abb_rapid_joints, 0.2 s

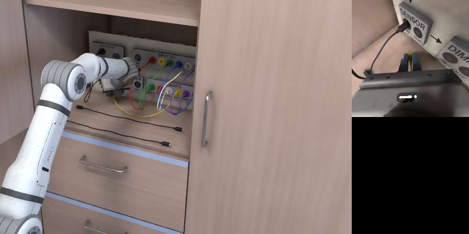R joints -1 35 74 50 48 -76, 788 138 33, 47 57 -67, 77 -64 -1, 11. Torso joints 316. Base. Camera -530 -619 655, 85 31 -43, 36 -93 5
MoveAbsJ [-0.9,34.7,73.7,49.6,48.0,-75.7], vmax, fine, tool0;
g_MoveTo 10.8;
Set_torso [316.1];
Set_base [0.0,0.0,0.0];

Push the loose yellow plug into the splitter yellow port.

MoveAbsJ [0.4,29.0,77.6,50.9,46.4,-74.0], vmax, fine, tool0;
g_MoveTo 0.0;
Set_base [-0.1,0.0,0.0];
